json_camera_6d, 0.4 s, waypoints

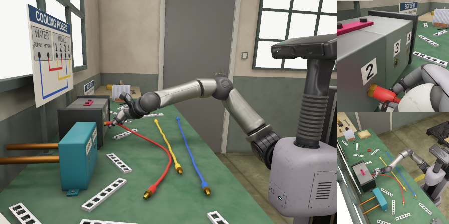R -226 54 908, -73 68 -2, -25 -24 94, 0, tips 13 32 103, 14 45 105, 6 38 53, -9 36 48. Base. Camera 1184, 4 -97 -23
{"arm": {"position": [-0.226, 0.054, 0.908], "rotation": [-0.635, -0.690, -0.346, -0.249, -0.241, 0.938], "gripper": 0.000, "thumb": [0.013, 0.032, 0.103], "index": [0.014, 0.045, 0.105], "middle": [0.006, 0.038, 0.053], "ring": [-0.009, 0.036, 0.048]}, "base": [0.000, 0.000, 0.000]}

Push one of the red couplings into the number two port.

{"arm": {"position": [-0.214, 0.027, 0.908], "rotation": [-0.631, -0.686, -0.363, -0.273, -0.242, 0.931], "gripper": 0.015, "thumb": [0.013, 0.020, 0.104], "index": [0.013, 0.059, 0.105], "middle": [0.005, 0.036, 0.062], "ring": [-0.009, 0.034, 0.057]}, "base": [0.000, 0.000, -0.001]}
